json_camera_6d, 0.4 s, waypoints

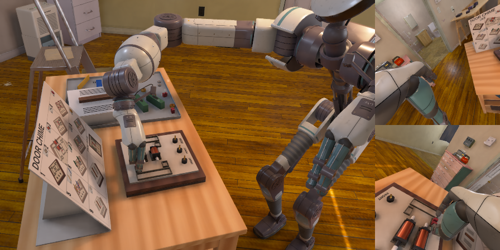R -157 115 987, -3 84 55, 26 53 -80, 12, tips 22 35 153, 23 81 154, 9 54 81. L 304 89 663, -5 82 57, 72 -37 59, 119, tips 22 14 152, 30 -130 154, 6 -130 154. Base. Camera 732, 5 -82 -57
{"right": {"position": [-0.157, 0.115, 0.987], "rotation": [0.966, -0.120, 0.231, 0.259, 0.534, -0.805], "gripper": 0.012, "thumb": [0.022, 0.035, 0.153], "index": [0.023, 0.081, 0.154], "middle": [0.009, 0.054, 0.081]}, "left": {"position": [0.304, 0.089, 0.663], "rotation": [-0.695, -0.438, 0.569, 0.717, -0.369, 0.592], "gripper": 0.119, "thumb": [0.022, 0.014, 0.152], "index": [0.030, -0.130, 0.154], "middle": [0.006, -0.130, 0.154]}, "base": [0.000, 0.000, 0.000]}

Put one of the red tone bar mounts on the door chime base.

{"right": {"position": [-0.157, 0.108, 0.984], "rotation": [0.965, -0.113, 0.236, 0.258, 0.565, -0.784], "gripper": 0.012, "thumb": [0.022, 0.035, 0.153], "index": [0.023, 0.082, 0.154], "middle": [0.009, 0.054, 0.090]}, "left": {"position": [0.304, 0.088, 0.663], "rotation": [-0.695, -0.439, 0.569, 0.717, -0.368, 0.592], "gripper": 0.119, "thumb": [0.022, 0.014, 0.152], "index": [0.030, -0.130, 0.154], "middle": [0.006, -0.130, 0.154]}, "base": [0.000, 0.000, 0.000]}
